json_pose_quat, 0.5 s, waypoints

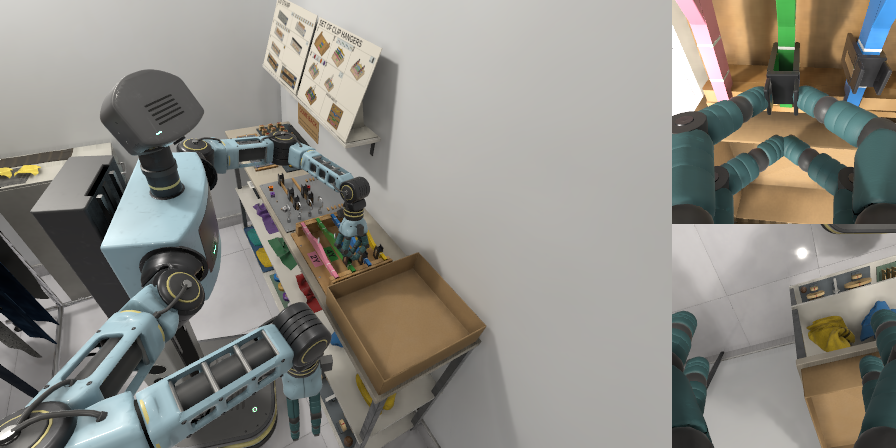R 290 -376 214, 0 0 -100, 0 100 0, 112, tips 19 -66 131, 19 66 131, -19 66 131, -19 -66 131. L 507 50 104, 0 -27 -96, 96 26 -8, 13, tips 20 13 129, 19 -16 131, -19 -4 126, -19 4 126. Base. Camera 260 -618 874, 20 71 -67, 98 -20 7
{"right": {"position": [0.290, -0.376, 0.214], "rotation": [0.001, 0.000, -1.000, -0.001], "gripper": 0.112, "thumb": [0.019, -0.066, 0.131], "index": [0.019, 0.066, 0.131], "middle": [-0.019, 0.066, 0.131], "ring": [-0.019, -0.066, 0.131]}, "left": {"position": [0.507, 0.050, 0.104], "rotation": [0.082, 0.597, 0.790, -0.111], "gripper": 0.013, "thumb": [0.020, 0.013, 0.129], "index": [0.019, -0.016, 0.131], "middle": [-0.019, -0.004, 0.126], "ring": [-0.019, 0.004, 0.126]}, "base": [0.000, 0.000, 0.000]}

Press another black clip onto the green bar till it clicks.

{"right": {"rotation": [0.001, 0.001, -1.000, 0.000]}, "left": {"position": [0.506, 0.051, 0.069], "rotation": [0.083, 0.597, 0.790, -0.111], "gripper": 0.000, "thumb": [0.019, -0.024, 0.103], "index": [0.018, 0.036, 0.068], "middle": [-0.019, 0.036, 0.081], "ring": [-0.019, -0.037, 0.080]}}
